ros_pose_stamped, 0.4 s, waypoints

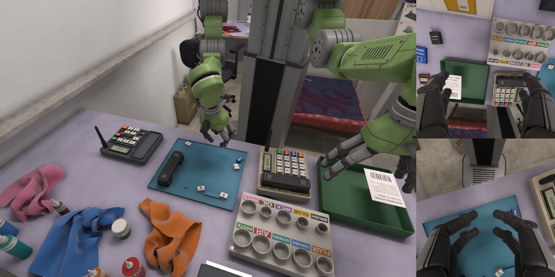R 365 31 90, -26 -1 -97, -7 100 1, 27, tips 18 -21 147, 18 21 147, -18 21 147, -18 -21 147. L 393 430 217, 0 0 -100, 42 -91 0, 126, tips 18 74 147, 18 -74 147, -18 -74 147, -18 74 147. Base. Camera 805 339 579, -57 -47 -68, -61 79 -3
right_pose: {position: {x: 0.3655, y: 0.0314, z: 0.0896}, orientation: {x: 0.035, y: -0.991, z: 0.000, w: 0.131}}
right_gripper: {position: 0.0266}
right_thumb: {thumb_x: 0.0182, thumb_y: -0.0214, thumb_z: 0.1465}
right_index: {index_x: 0.0184, index_y: 0.0212, index_z: 0.1467}
right_middle: {middle_x: -0.0184, middle_y: 0.0212, middle_z: 0.1466}
right_ring: {ring_x: -0.0184, ring_y: -0.0213, ring_z: 0.1466}
left_pose: {position: {x: 0.3926, y: 0.4301, z: 0.2167}, orientation: {x: -0.976, y: -0.216, z: -0.002, w: 0.001}}
left_gripper: {position: 0.1261}
left_thumb: {thumb_x: 0.0184, thumb_y: 0.0740, thumb_z: 0.1466}
left_index: {index_x: 0.0184, index_y: -0.0741, index_z: 0.1465}
left_middle: {middle_x: -0.0184, middle_y: -0.0741, middle_z: 0.1465}
left_ring: {ring_x: -0.0184, ring_y: 0.0741, ring_z: 0.1465}
base: {forward: 0.0000, left: 0.0000, turn_left: 0.000}

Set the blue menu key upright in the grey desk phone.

right_pose: {position: {x: 0.3363, y: 0.1121, z: 0.0488}, orientation: {x: 0.002, y: -0.992, z: 0.003, w: 0.129}}
right_gripper: {position: 0.0270}
right_thumb: {thumb_x: 0.0182, thumb_y: -0.0218, thumb_z: 0.1466}
right_index: {index_x: 0.0184, index_y: 0.0215, index_z: 0.1468}
right_middle: {middle_x: -0.0184, middle_y: 0.0217, middle_z: 0.1467}
right_ring: {ring_x: -0.0184, ring_y: -0.0215, ring_z: 0.1469}
left_pose: {position: {x: 0.3925, y: 0.4306, z: 0.2165}, orientation: {x: -0.976, y: -0.216, z: -0.002, w: 0.000}}
base: {forward: 0.0000, left: 0.0001, turn_left: 0.000}
